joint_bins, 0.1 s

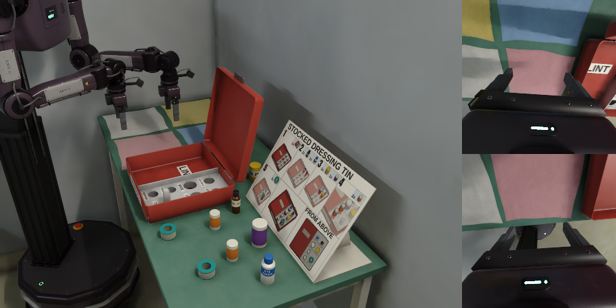R joints -4 4 -51 101 -9 -96 31, 280 59 147, 0 -1 -100, 49 -87 0, 99. L joints 2 -2 -7 94 -13 -96 49, 456 157 148, 0 0 -100, 48 -87 0, 108. Torso joints 920. Base. Camera 867 -1361 868, -10 86 -51, 99 11 0

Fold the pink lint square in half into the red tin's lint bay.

129 129 126 118 130 137 130 139 129 130 125 118 129 137 128 157 128 128 128 128
